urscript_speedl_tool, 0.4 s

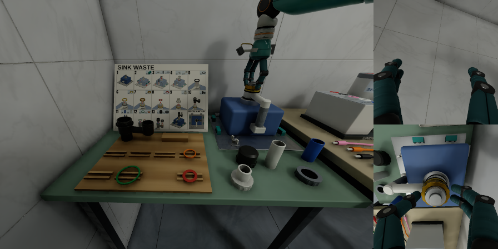R 267 96 517, 3 100 -1, 1 1 100, 59, tips 0 -38 145, 12 38 147, -12 37 147. L -145 -621 118, -77 10 63, 20 97 10, 126, tips 0 75 145, 12 -74 147, -12 -74 147. Base. Head -27 29. Camera 280, 0 48 88, 100 0 0

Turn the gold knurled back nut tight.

speedl(in_tool([0.000, 0.000, 0.001, 0.00, 0.00, -2.10]), a=5) # right
rq_move(135) # right
set_thumb([0.000, 0.000, 0.000]) # right
set_index([0.000, 0.000, 0.000]) # right
set_middle([0.000, 0.000, 0.000]) # right
speedl(in_tool([0.000, 0.000, 0.000, 0.00, 0.00, 0.00]), a=5) # left
rq_move(0) # left
set_thumb([0.000, 0.000, 0.000]) # left
set_index([0.000, 0.000, 0.000]) # left
set_middle([0.000, 0.000, 0.000]) # left
set_base([0.000, 0.000, 0.000])
set_head([0.00, 0.00])
